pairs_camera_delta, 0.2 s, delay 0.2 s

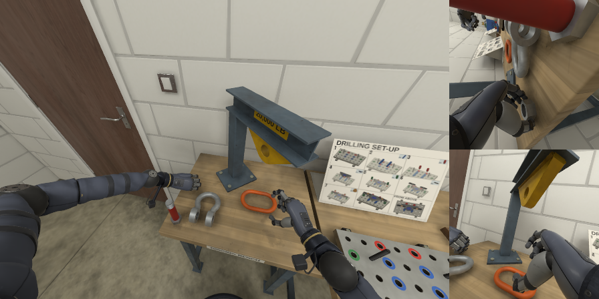R 168 200 532, -47 11 87, 10 -98 18, 39, tips 16 8 120, 15 81 115, 6 43 75, -10 40 66, -21 39 60. L -168 178 763, 16 16 97, -97 -16 18, 43, tips 16 -18 124, 21 -76 126, 4 -76 126, -12 -68 122, -28 -70 110. Base. Camera 646, 0 -77 -64

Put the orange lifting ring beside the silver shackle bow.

R: position x=-12 y=+7 z=+40 rotation rx=-9.3 ry=-0.2 rz=-11.2 grip=-15 thumb thumb_x=+1 thumb_y=+11 thumb_z=-13 index index_x=+1 index_y=-9 index_z=-7 middle middle_x=+0 middle_y=+0 middle_z=+0 ring ring_x=+0 ring_y=+0 ring_z=+0 little little_x=+0 little_y=+0 little_z=+0 | L: position x=-1 y=-5 z=-7 grip=+12 thumb thumb_x=-1 thumb_y=+7 thumb_z=+0 index index_x=+0 index_y=-6 index_z=+0 middle middle_x=+0 middle_y=-6 middle_z=+0 ring ring_x=+0 ring_y=-13 ring_z=+0 little little_x=+0 little_y=-14 little_z=-1 | base forward=+0 left=+0 turn_left=+0.0
